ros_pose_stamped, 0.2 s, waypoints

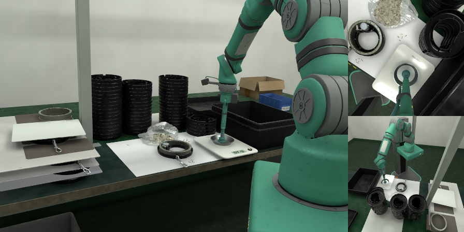R 311 -536 24, 0 0 -100, 0 -100 0, 40. Camera 205 650 467, 24 -93 -28, -96 -27 5
pose: {position: {x: 0.3112, y: -0.5362, z: 0.0238}, orientation: {x: -1.000, y: 0.000, z: -0.001, w: 0.000}}
gripper: {position: 0.0400}

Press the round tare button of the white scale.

pose: {position: {x: 0.3046, y: -0.5336, z: 0.0430}, orientation: {x: -1.000, y: 0.000, z: -0.001, w: 0.000}}
